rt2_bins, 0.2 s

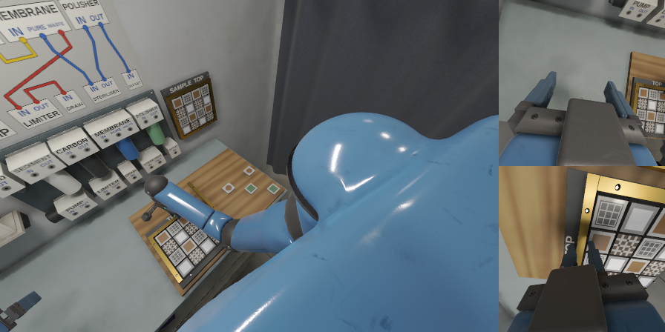R 548 -93 68, 0 0 -100, -94 -33 0, 24. L 491 330 269, 60 0 -80, 0 -100 0, 94. Base. Camera 82 -56 820, 43 -46 -77, -73 -68 0

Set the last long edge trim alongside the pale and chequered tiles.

0 127 114 128 127 129 156 189 128 128 128 128 128 128 0 128 128 128
